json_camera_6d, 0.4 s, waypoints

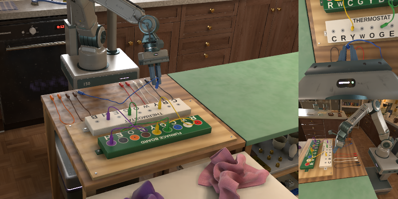R 28 -70 1478, 13 98 13, -90 17 -41, 11. Base. Camera 770, 5 -87 -49
{"arm": {"position": [0.028, -0.070, 1.478], "rotation": [0.422, 0.064, -0.904, -0.897, 0.171, -0.407], "gripper": 0.011}, "base": [0.000, 0.000, 0.000]}

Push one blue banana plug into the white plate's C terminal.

{"arm": {"position": [0.100, -0.049, 1.461], "rotation": [0.390, -0.125, -0.912, -0.897, 0.172, -0.407], "gripper": 0.000}, "base": [0.000, 0.000, 0.000]}
